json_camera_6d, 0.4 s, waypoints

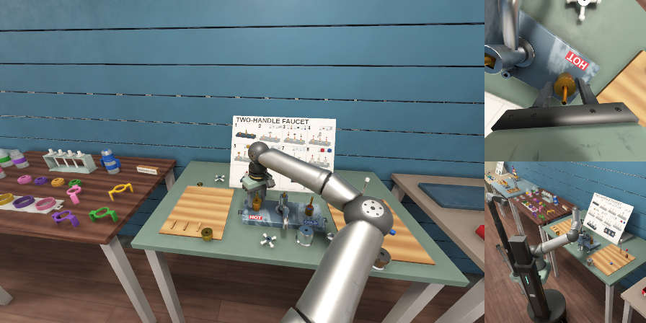R 59 163 780, 0 87 49, -86 25 -45, 51. Base. Camera 595, 0 -87 -49
{"arm": {"position": [0.059, 0.163, 0.780], "rotation": [0.515, 0.418, -0.749, -0.857, 0.253, -0.449], "gripper": 0.051}, "base": [0.000, 0.000, 0.000]}

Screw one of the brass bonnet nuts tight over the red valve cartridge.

{"arm": {"position": [0.059, 0.163, 0.781], "rotation": [0.465, 0.432, -0.773, -0.885, 0.230, -0.404], "gripper": 0.032}, "base": [0.000, 0.000, 0.000]}
